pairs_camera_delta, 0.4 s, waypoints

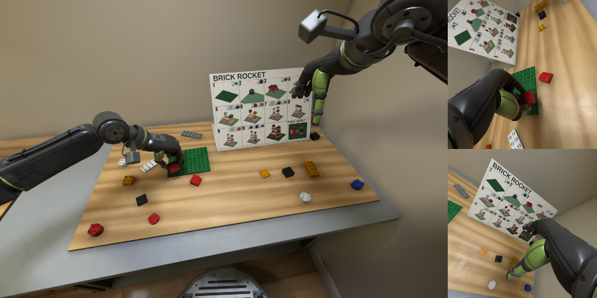R 195 -103 396, 0 70 72, -3 -72 70, 96, tips 15 -12 123, 21 106 124, 4 106 125, -13 107 122, -28 104 102. L -174 52 571, 0 69 72, -85 39 -37, 14, tips 15 -26 124, 16 -66 125, 7 -44 64, -10 -41 56, -22 -41 52. Base. Head -2 46. Camera 525, 0 -69 -72

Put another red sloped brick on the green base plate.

R: position x=+0 y=+0 z=+1 | L: position x=+11 y=-1 z=+19 rotation rx=+0.4 ry=+12.0 rz=+12.5 grip=-14 thumb thumb_x=+5 thumb_y=-35 thumb_z=-14 index index_x=+5 index_y=+34 index_z=-16 middle middle_x=+0 middle_y=+0 middle_z=+0 ring ring_x=+0 ring_y=-2 ring_z=-1 little little_x=+0 little_y=+0 little_z=+0 | base forward=+0 left=+0 turn_left=+0.0
